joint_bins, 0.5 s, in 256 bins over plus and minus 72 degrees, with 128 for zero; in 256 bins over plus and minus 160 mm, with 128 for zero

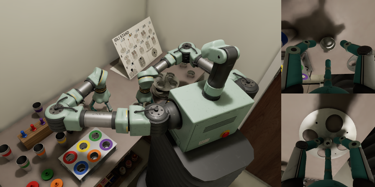R joints 89 -6 -103 101 -121 93 64, 351 118 25, 0 -1 -100, -96 -27 1, 32, tips 0 -23 147, 21 13 146, -22 13 147. L joints 86 70 -91 123 -127 105 -15, 388 350 75, 0 -1 -100, 82 -57 1, 73, tips 0 45 147, 38 -22 146, -38 -22 147. Torso joints 354. Base. Camera -360 479 969, 63 -30 -72, -39 -92 4

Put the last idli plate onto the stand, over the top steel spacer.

128 128 128 128 128 128 128 32 128 129 127 124 125 128 132 125 128 128 128 128 128 128 128 128 132 128 128 128 128 128 128 128 128 128 128 128 128 128
